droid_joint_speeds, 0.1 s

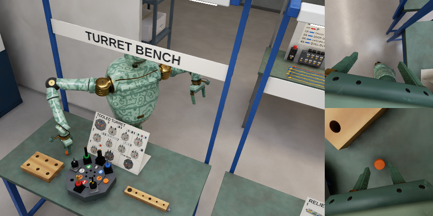R joints 79 119 -118 117 91 -58 96, 131 -553 52, -1 -1 -100, -98 -20 1, 50. L joints 74 86 -46 139 133 -125 111, 338 368 330, 31 11 -94, 30 -95 -1, 110. Torso joints 401. Base. Camera 1534 -744 1511, -65 43 -63, 51 86 7

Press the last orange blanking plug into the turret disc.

[0.04, -0.19, -0.26, -0.16, -0.17, 0.27, 0.02, 0.55, -0.01, 0.01, 0.00, -0.01, -0.01, 0.02, -0.02, 0.00, 0.000, 0.000, 0.000, 0.00]
